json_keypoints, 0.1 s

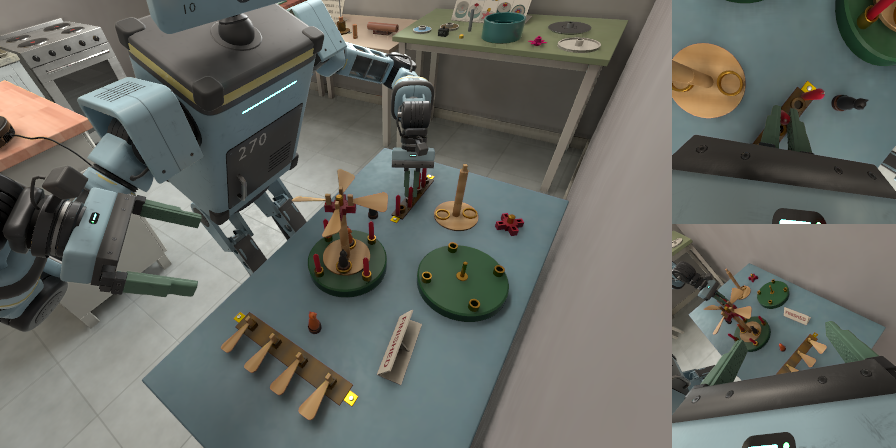R 380 -383 380, 51 62 -59, 77 -64 -1, 110. L 403 210 60, 18 -37 -91, -89 -45 1, 11. Base. Camera 740 -487 700, -48 53 -70, 80 59 -10
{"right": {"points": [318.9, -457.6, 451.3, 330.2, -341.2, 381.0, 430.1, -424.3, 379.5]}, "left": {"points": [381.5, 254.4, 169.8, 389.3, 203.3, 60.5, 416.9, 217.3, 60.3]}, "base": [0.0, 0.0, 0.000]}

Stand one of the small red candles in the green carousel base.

{"left": {"points": [381.5, 254.5, 173.8, 394.2, 205.8, 64.4, 412.1, 214.8, 64.3]}, "base": [-0.3, 0.2, 0.000]}
